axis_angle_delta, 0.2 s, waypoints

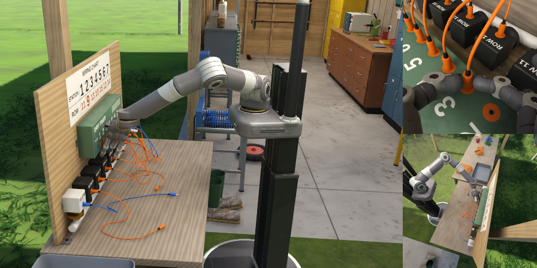R 724 -47 268, 32 -73 -60, 17 67 -73, 12, tips 0 -21 159, 30 95 176, 0 14 161, -30 94 176. Base. Camera 589 1739 1005, -15 -91 -38, -99 15 3

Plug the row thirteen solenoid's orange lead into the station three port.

position: -0.8 0.1 0.0; rotation: 0.23 -0.37 0.90 1.1; gripper: 1.6; thumb: 0.0 -0.2 0.0; index: 0.0 0.2 -0.1; middle: 0.0 0.3 0.0; ring: 0.0 0.2 -0.1
base: 0.0 0.0 0.0
